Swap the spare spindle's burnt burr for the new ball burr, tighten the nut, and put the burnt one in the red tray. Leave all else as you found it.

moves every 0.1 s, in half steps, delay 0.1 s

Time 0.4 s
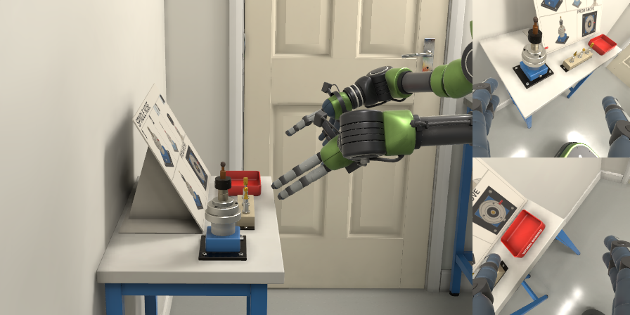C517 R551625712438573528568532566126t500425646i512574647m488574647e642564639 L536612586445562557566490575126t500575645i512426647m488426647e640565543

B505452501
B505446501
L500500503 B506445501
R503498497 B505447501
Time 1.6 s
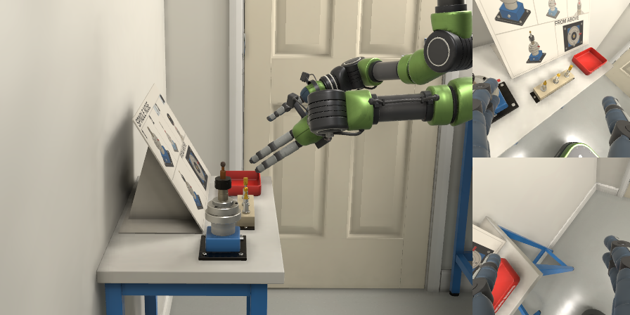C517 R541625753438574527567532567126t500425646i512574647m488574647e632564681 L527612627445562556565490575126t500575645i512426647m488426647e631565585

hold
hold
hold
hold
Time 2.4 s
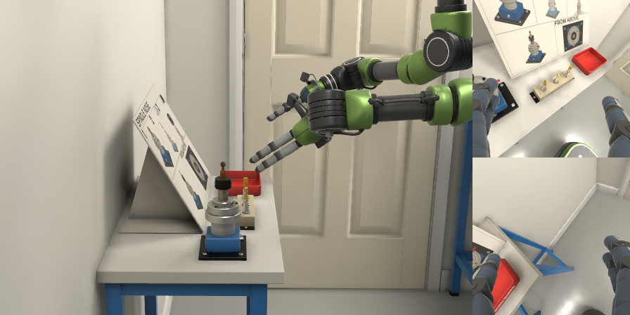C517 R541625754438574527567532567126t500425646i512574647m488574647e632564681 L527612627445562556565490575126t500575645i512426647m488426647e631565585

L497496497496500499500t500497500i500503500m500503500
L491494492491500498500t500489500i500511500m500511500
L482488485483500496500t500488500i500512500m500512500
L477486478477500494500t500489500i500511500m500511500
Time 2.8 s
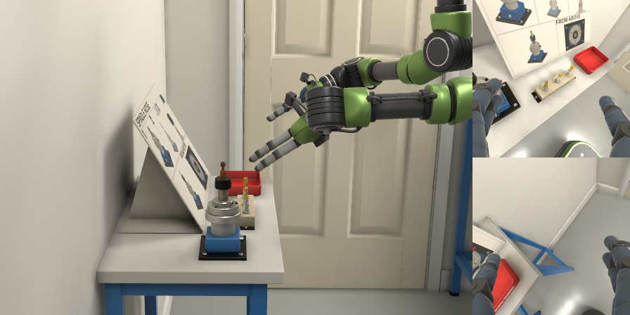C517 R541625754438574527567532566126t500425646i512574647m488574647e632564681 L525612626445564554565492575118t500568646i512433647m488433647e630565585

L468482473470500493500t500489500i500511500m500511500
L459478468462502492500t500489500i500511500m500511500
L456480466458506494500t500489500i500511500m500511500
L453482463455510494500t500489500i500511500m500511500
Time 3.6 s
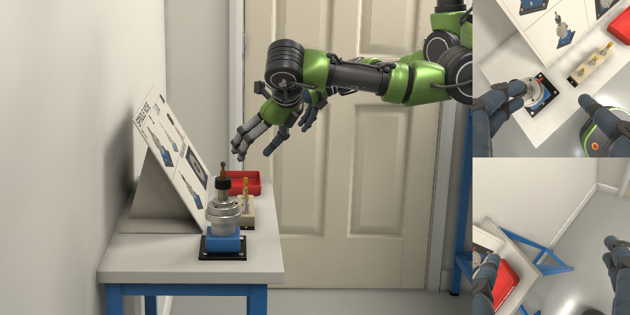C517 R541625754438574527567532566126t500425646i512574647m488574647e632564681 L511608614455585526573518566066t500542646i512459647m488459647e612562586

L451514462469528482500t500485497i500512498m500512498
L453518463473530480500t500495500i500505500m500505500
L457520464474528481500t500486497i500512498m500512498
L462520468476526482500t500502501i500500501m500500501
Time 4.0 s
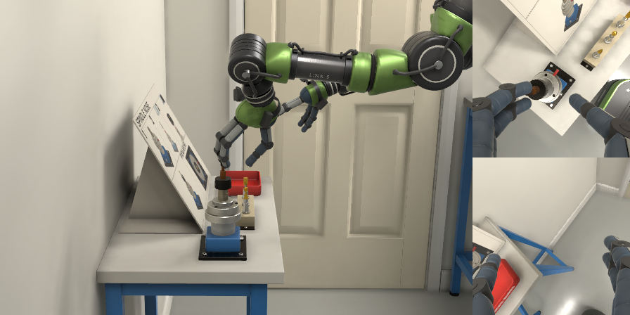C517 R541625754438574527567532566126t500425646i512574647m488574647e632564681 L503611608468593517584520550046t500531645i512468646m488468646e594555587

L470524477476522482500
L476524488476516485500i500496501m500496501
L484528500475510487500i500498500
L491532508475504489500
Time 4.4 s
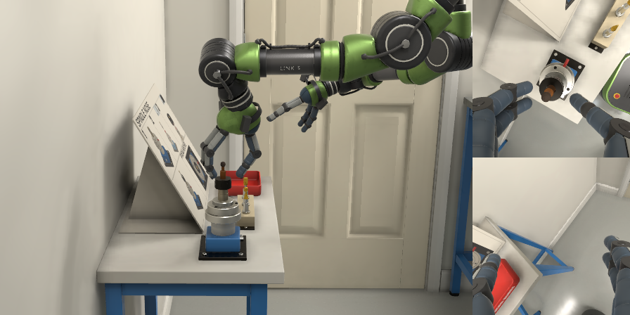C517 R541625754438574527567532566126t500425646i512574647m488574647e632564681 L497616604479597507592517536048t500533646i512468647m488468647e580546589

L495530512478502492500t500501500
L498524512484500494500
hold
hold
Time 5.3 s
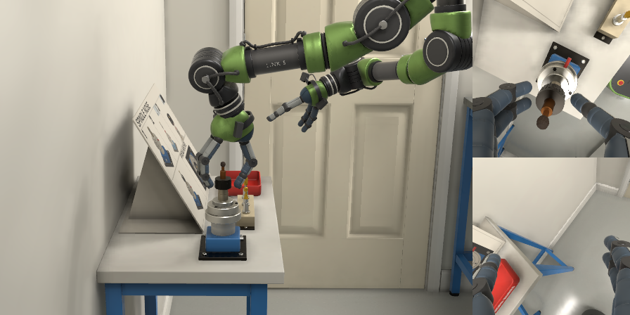C517 R541625754438574527567532566126t500425646i512574647m488574647e632564681 L496621606484599495593517533049t500534646i512468647m488468647e571538593

L504498498
hold
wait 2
L504498498t500496500i500504500m500504500
Lt500488500i500512500m500512500
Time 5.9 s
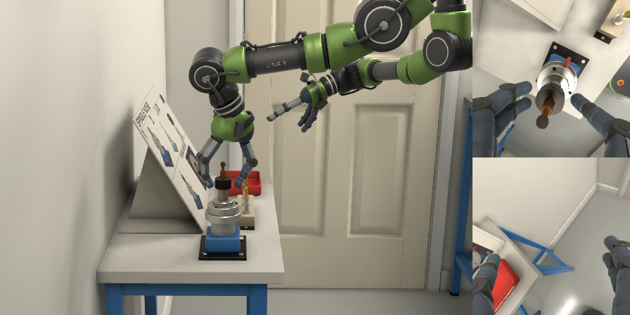C517 R541625754438574527567532566126t500425646i512574647m488574647e632564681 L496621606484599495593517533049t500534646i512468647m488468647e571539593

L504498498499498502500t500488500i500512500m500512500
Lt500489500i500511500m500511500
Lt500491497i500507498m500507498
L503498500500498500500t500480491i500515494m500515494
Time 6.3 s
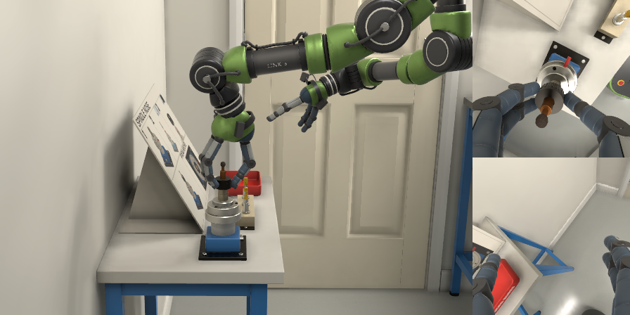C517 R541625754438574527567532566126t500425646i512574647m488574647e632564681 L496621606483598494593518533028t500523646i512478647m488478647e572539593

Lt500469483i500524489m500524489
Lt500468482i500526488m500525488
L501496498500496500500t500468482i500527488m500527488
L501494498500492500500t500468483
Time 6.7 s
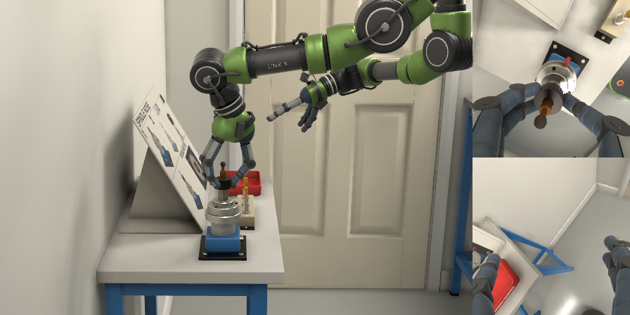C517 R541625754438574527567532566126t500425646i512574647m488574647e632564681 L497622606484598494592517534023t500520644i512479646m488480646e572539593

L501494498500480500500i500528488
L500494500500464500500
L500496500500438500500
L500496500500414503500
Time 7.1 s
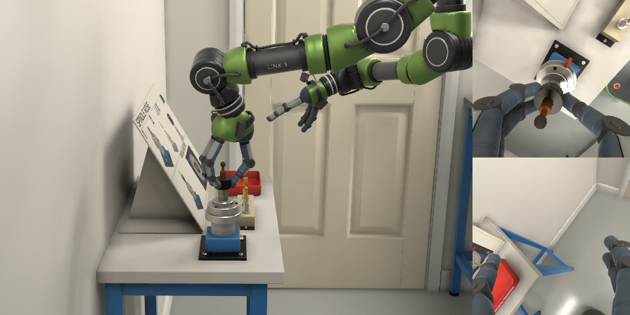C517 R541625754438574527567532566126t500425646i512574647m488574647e632564681 L497622606485599492589517543023t500520644i512479646m488480646e572539593

L497496500500390503500
L497494500502374501500
L496494499500364500500
L497494497502360501500
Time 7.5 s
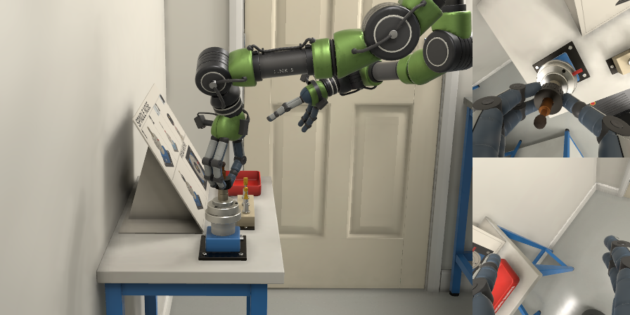C517 R541625754438574527567532566126t500425646i512574647m488574647e632564681 L496622606491598484551518584023t500520644i512480646m488480646e576543592

L497494497502360501500
L497496495500358503500
L498496493500358503500
L498494493500362503500
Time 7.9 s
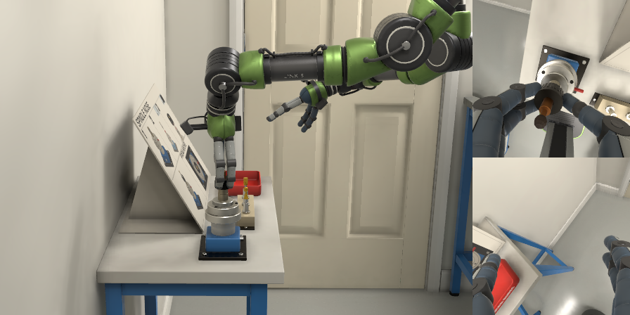C517 R541626754438574527567532566126t500425646i512574647m488574647e632564681 L496622606506598483474518595023t500520644i512480646m488480646e582548591

L499494494500376503500
L499496494500394503500
L502496494499420502500
L502496494499444502500
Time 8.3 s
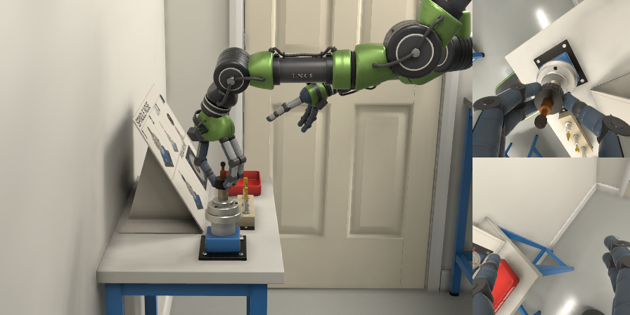C517 R540626754438574527567532566126t500425646i512574647m488574647e632564681 L495622606515598491417518552023t500520644i512480646m488480646e587551592

L504496495499468502500
hold
hold
hold
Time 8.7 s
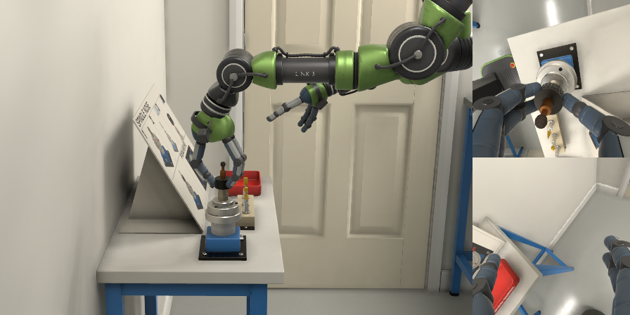C517 R540626754438574527567532566126t500425646i512574647m488574647e632564681 L495622606516599495406517530023t500520644i512480646m488480646e588552592

hold
L503496497498502499500t500483493i500514495m500514495
L501494498498506499500t500501500i500501500m500501500
L503494500500524500500t500501500i500499500m500499500
L503496500500544500500t500502500i500498500m500497500
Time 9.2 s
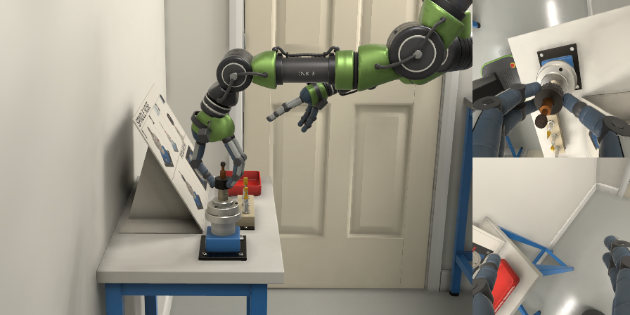C517 R541625754438574527567532566126t500425646i512574647m488574647e632564681 L495621606517598495406517530025t500521644i512479646m488480646e588551592

L503498500500572500500t500502500i500497500m500496500
L504500501500596500500t500504500i500495500m500494500
L506500502501618498500t500506501
L506498502501632498500t500506501
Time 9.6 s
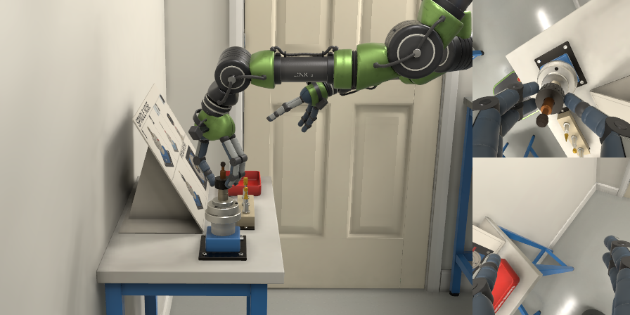C517 R541625754438574527567532566126t500425646i512574647m488574647e632564681 L495621606515598490418518555031t500524644i512477646m488476646e586551592

L506498502501640498500t500503501i500498500
L504496501502644501500
L504498501503644500500t500499500
L504498501503644500500
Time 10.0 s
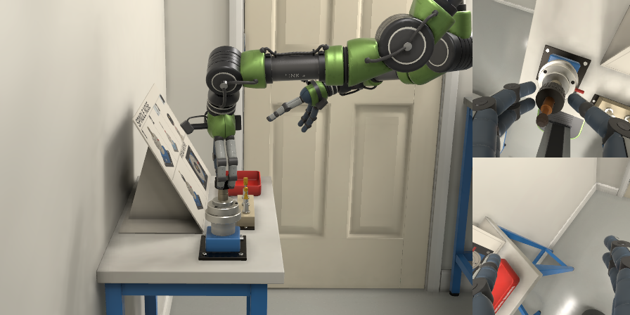C517 R541625754438574527567532566126t500425646i512574647m488574647e632564681 L496621606502598481490519598041t500530645i512472646m488472646e581547591

L504498498501642498500
L507498498501642498500
L505496497501642498500
L505496497501644498500
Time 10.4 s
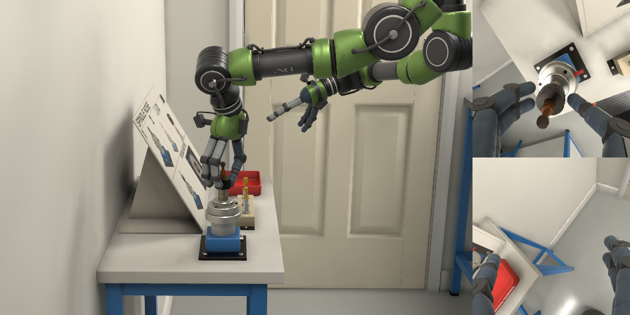C517 R541625754438574527567532566126t500425646i512574647m488574647e632564681 L496621606488598486566518573040t500529645i512472646m488472646e575542592

L505498497501644498500
L504498498498644499500
L503498497498642499500
L503496497498642499500
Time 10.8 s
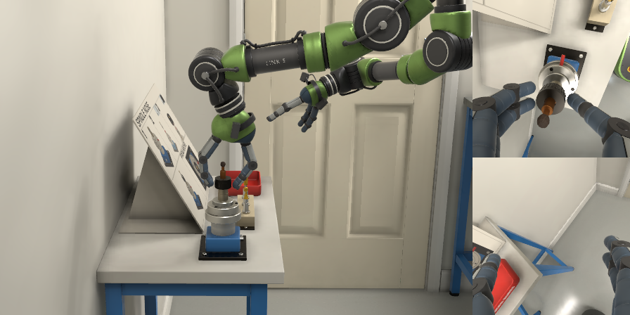C517 R541625754438574527567532566126t500425646i512574647m488574647e632564681 L496621606482598500598518499040t500529645i512472646m488472646e571538595

L503498497498644499500
L503498497498644499500
L501498496500644500500
L501498496500644500500
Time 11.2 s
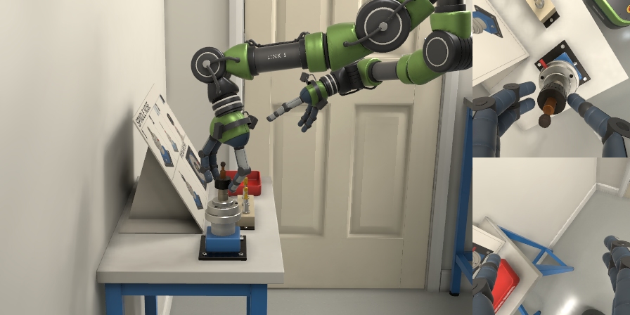C517 R541625754438574527567532566126t500425646i512574647m488574647e632564681 L496621606488598514565518426040t500529645i512472646m488472646e573540597

L500498497499644502500
L501498498499644502500
L500498500499642502500
L500498500499642502500
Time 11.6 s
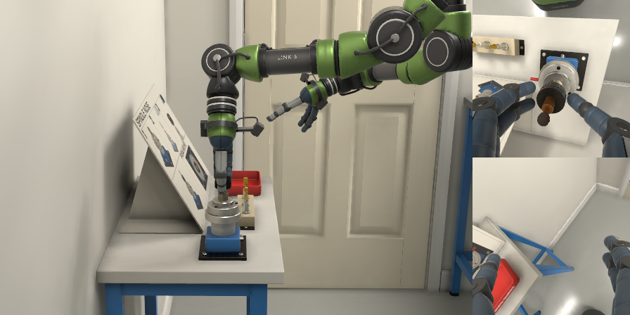C517 R541625754438574527567532566126t500425646i512574647m488574647e632564681 L495621606503598518487519403040t500529645i512472646m488472646e580545597

L498498499499642502500
L500500500500640503500
L498498499500626503500
L500500500500606503500
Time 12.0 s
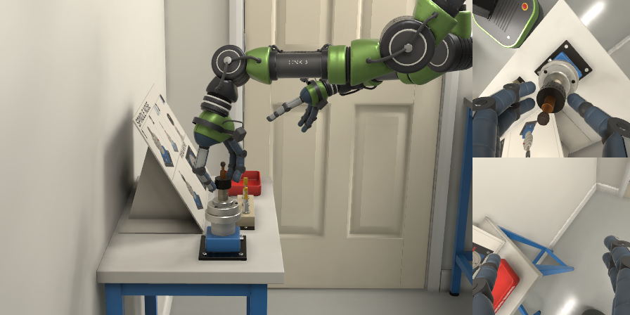C517 R541625754438574527567532566126t500425646i512574647m488574647e632564681 L495621606516598510419519444040t500529645i512472646m488472646e585549595

L500498500500578503500
L501500498500554503500
L501498498500530503500
L501498498502514501500
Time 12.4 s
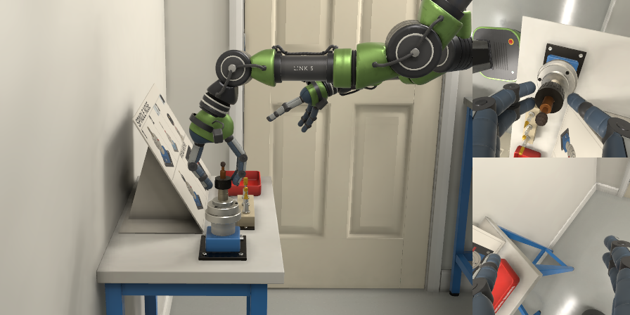C517 R541625754438574527567532566126t500425646i512574647m488574647e632564681 L495621606518598502402518489040t500529645i512472646m488472646e587551593

hold
hold
hold
L506498499t500496500i500504500m500504500
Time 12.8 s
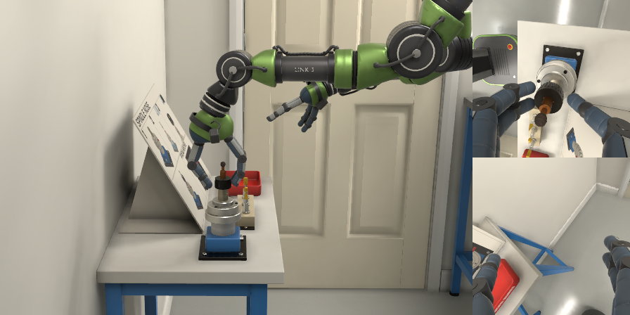C517 R541625754438574527567532566126t500425646i512574647m488574647e632564681 L495621606517598501402517498040t500529645i512472646m488472646e587551593

Lt500492500i500507500m500507500
L506500499500498500500t500491498i500507499m500507499
Lt500498500i500502500m500502500
L504500498500496500500t500501500i500504500m500504500
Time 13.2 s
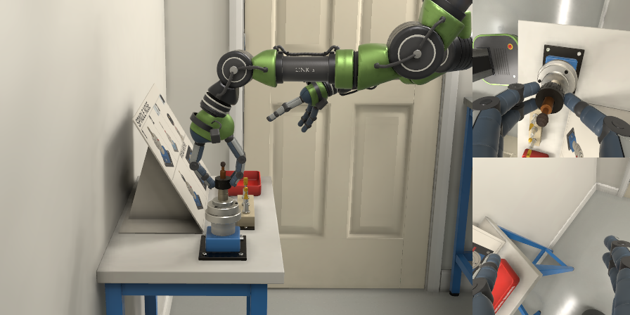C517 R541625754438574527567532566126t500425646i512574647m488574647e632564681 L495621606517598501402517498029t500524645i512477646m488478646e588551593

L504498498500494500500i500499501
L504498498500482500500i500499500m500504500
L503498497500464500500t500487496i500509497m500508497
L503498497500438500500t500474489i500519493m500517493
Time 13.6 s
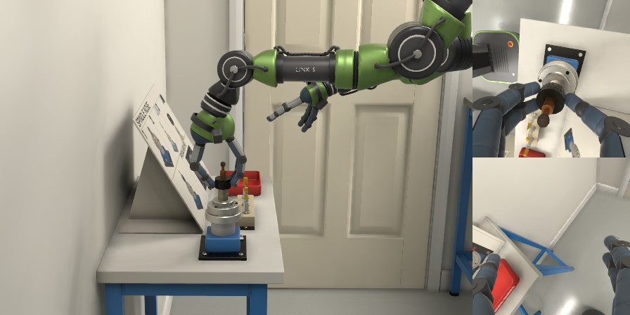C517 R541625754438574527567532566126t500425646i512574647m488574647e632564681 L496621606518598502402518491029t500525645i512478647m488480647e588552593

L504498495498414499500t500474488i500519493m500517493
L504498495498388499500t500474488i500518493m500518493
L507498495498370499500t500472487i500521492m500520492
L508496496499360502500t500469485i500524490m500523490
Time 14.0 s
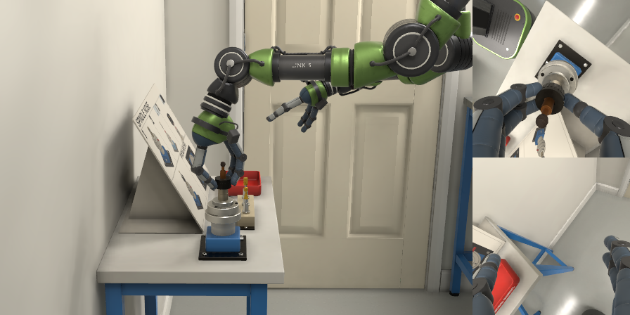C517 R540626754438574527567532566126t500425646i512574647m488574647e632564681 L495621605515598511419518444024t500521644i512481646m488481646e586550594

L508496496497356500500t500468483i500525489m500525489
L510496498498354499500
L510496498498354499500
L508496499498354499500
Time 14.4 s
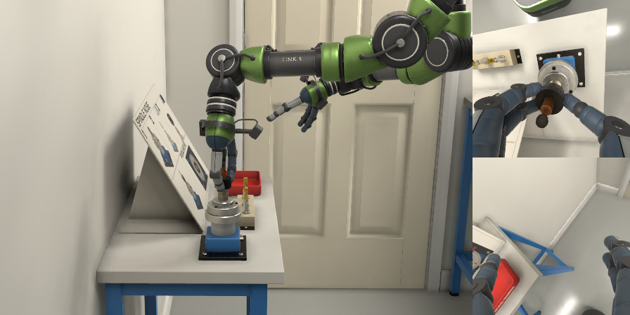C517 R541625754438574527567532567126t500425646i512574647m488574647e632564681 L496621605502598518488518402023t500521644i512481646m488481646e581547596

L510496501500354497500
L509496502500354497500
L507496504501354498500
L507496504501356498500
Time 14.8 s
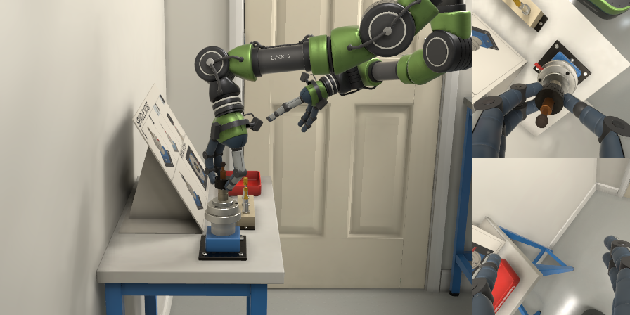C517 R541625754438574527567532567126t500425646i512574647m488574647e632564681 L496621605487598513566518427023t500521644i512481646m488481646e575541597

L506496505501356498500
L505496504501356498500
L503496505501354498500
L503496505501354498500
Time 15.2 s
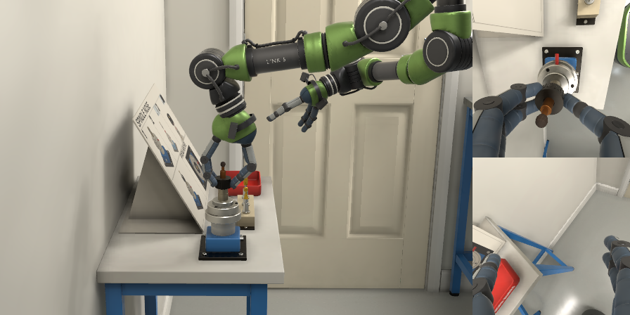C517 R541625754438574527567532567126t500425646i512574647m488574647e632564681 L496621605482598499598518501023t500521644i512481646m488481646e572539595

L502496504503354500500
L500496503503356500500
L500496503503356500500
L499496502502356501500
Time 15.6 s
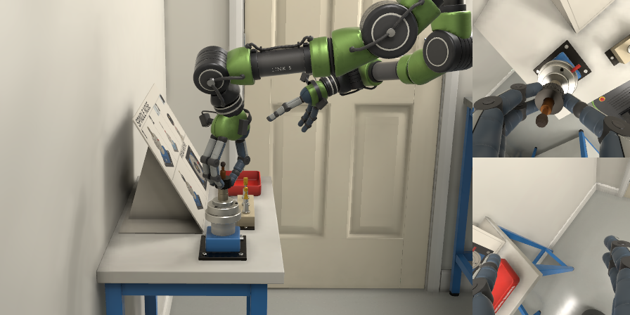C517 R541625754438574527567532566126t500425646i512574647m488574647e632564681 L496621606488598486564518575023t500521644i512481646m488481646e574542592

L499496502502354501500
L499496502502354501500
L498496499502354501500
L498496499502356501500
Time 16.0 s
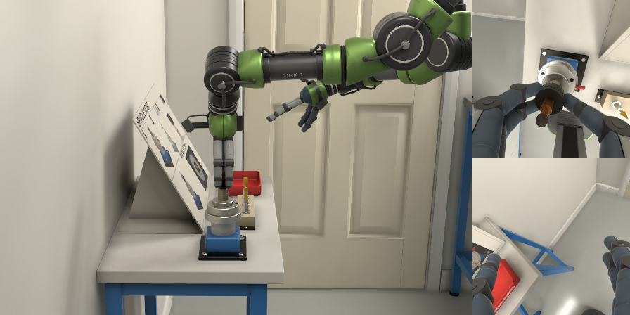C517 R541625754438574527567532566126t500425646i512574647m488574647e632564681 L496621606501598482496518598023t500521644i512481646m488481646e581547591

L500496497502358501500t500469485
L500496497502374501500
L500496497500394503500
L501496498499422502500
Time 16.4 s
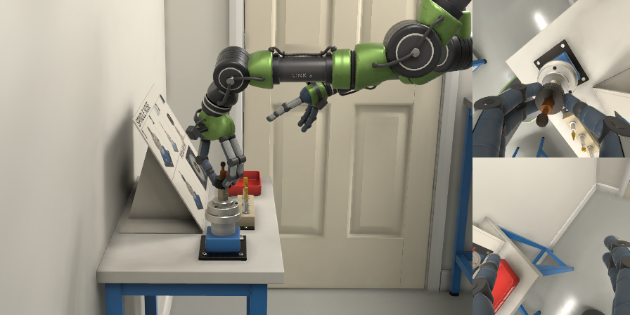C517 R541626754438574527567532566126t500425646i512574647m488574647e632564681 L495621606514598489425518564023t500521644i512481646m488481646e586551591

L501496498499444502500t500472487i500523490m500523490
L501496498500468500500t500477491i500519493m500519493
Lt500478492i500517494m500517493
Li500517493
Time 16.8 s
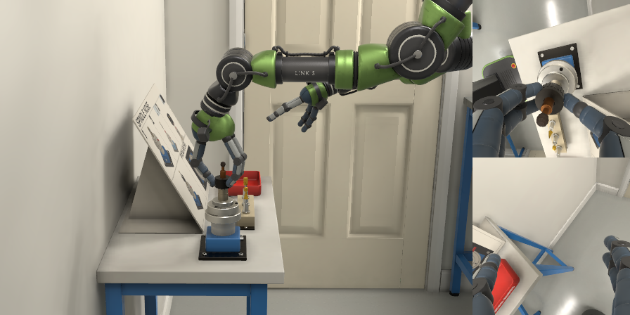C517 R541625754438574527567532566126t500425646i512574647m488574647e632564681 L495621606517598495406518530024t500521644i512481646m488481646e588551592

Lt500478491
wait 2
L503498500500502500500t500489496i500509497m500509497
L504498498500506500500t500500501i500501500m500501500
L503498500500522500500t500502500i500499500m500499500
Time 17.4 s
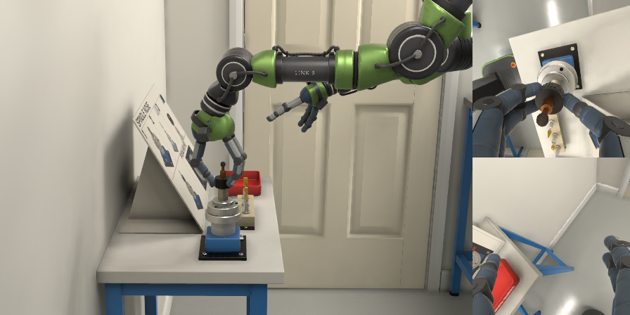C517 R541625754438574527567532566126t500425646i512574647m488574647e632564681 L495621606517598495406518530025t500522644i512480646m488481646e588551592

L504498501500544500500t500503500i500498500m500497500
L504498501500572500500t500503500i500497500m500496500
L504498501500596500500t500503500i500496500m500496500
L504498501500618500500
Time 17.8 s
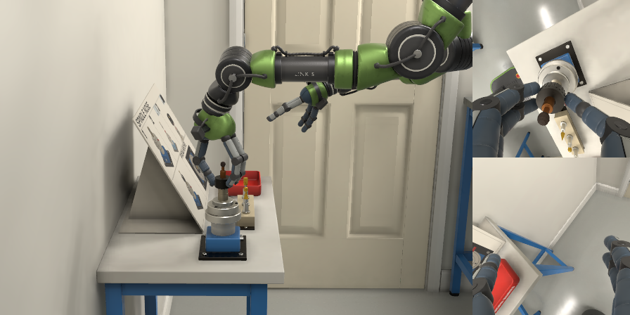C517 R541625754438574527567532566126t500425646i512574647m488574647e632564681 L496621606515598491415518549031t500525645i512478646m488478646e587551592

L506498502500632500500i500497500m500498500
L506498502502640501500i500498500m500497500
L504498501503644500500t500501500i500498500m500497500
L506498499503644500500
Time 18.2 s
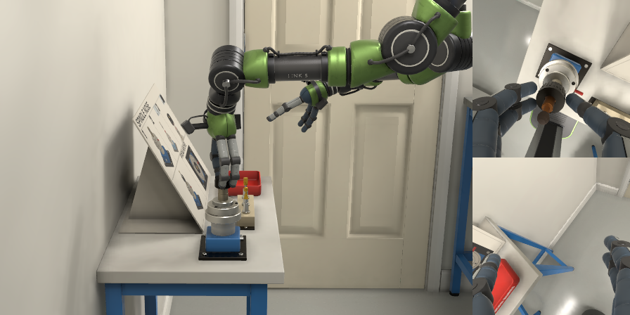C517 R541625754438574527567532566126t500425646i512574647m488574647e632564681 L496621606506598482470519593036t500527645i512474646m488475646e583549591

L506498499501644498500
L506498499501644498500t500501500i500499500
L506498499501644498500
L505498497501642498500
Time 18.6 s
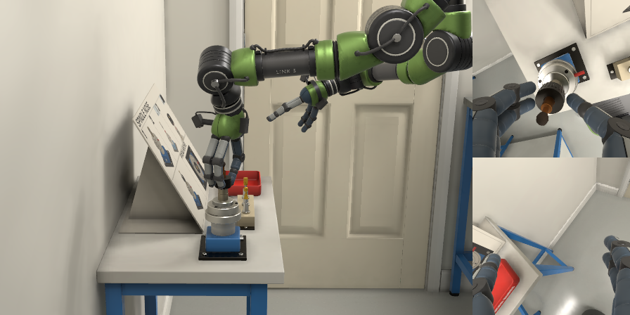C517 R541625754438574527567532566126t500425646i512574647m488574647e632564681 L496621606489598485559519579039t500528645i512472646m488473646e577544592

L505498497501642498500
L505496497501642498500
L504496498498644499500
L504498495498644499500
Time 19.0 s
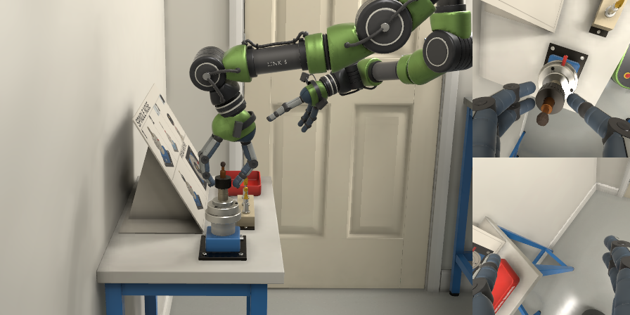C517 R541625754438574527567532566126t500425646i512574647m488574647e632564681 L496621606482598499598518509039t500529645i512472646m488472646e572539594

L504498495498644499500
L501498496498642499500
L503498497498642499500
L501498496498644499500
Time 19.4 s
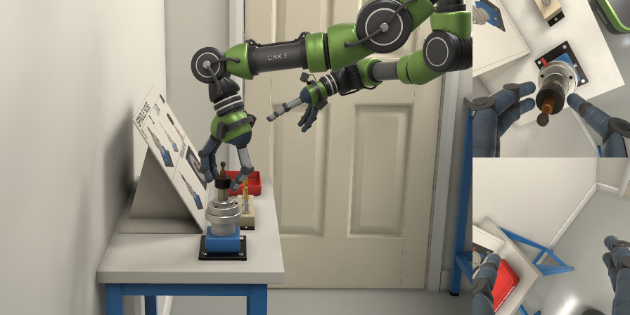C517 R541625754438574527567532566126t500425646i512574647m488574647e632564681 L496621605487598513572518433039t500529645i512472646m488472646e573540596

L500498497499644502500
L500498497499644502500
L500498500499644502500
L500498500499644502500
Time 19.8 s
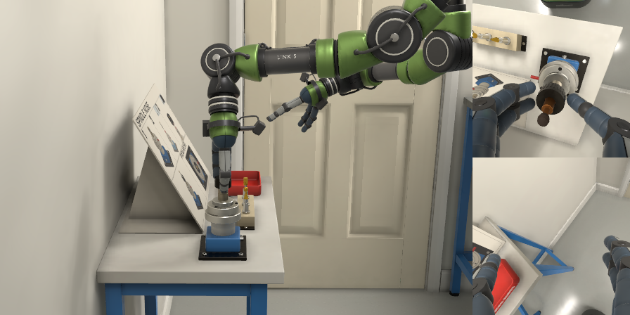C517 R541625754438574527567532566126t500425646i512574647m488574647e632564681 L496621605501598518498518402039t500529645i512472646m488472646e578544597

L500500500499642502500
L500498500499642502500
L500498500500640503500
L500498500500626503500
